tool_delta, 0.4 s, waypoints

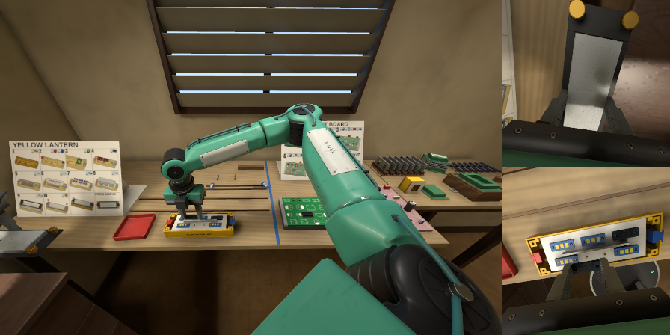R -202 458 382, 0 100 0, 100 0 1, 43. L -681 420 266, 0 100 1, 2 1 -100, 57. Base. Camera 548, 0 56 83, 100 0 0

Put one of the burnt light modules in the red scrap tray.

R515352501500500500496 L499500500500500500495
